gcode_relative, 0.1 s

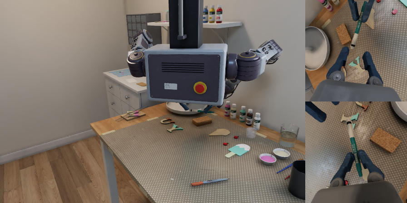R 343 -45 145, 2 59 -81, 100 -4 0, 10. L 317 63 178, 37 -47 -81, -92 -2 -40, 34. Base. Camera -910 -181 694, 88 32 -36, 32 -94 -5

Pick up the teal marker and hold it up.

T1 G91 G1 X0.1 Y0.8 Z0.4 A0.0 B0.0 C0.0 S0.3
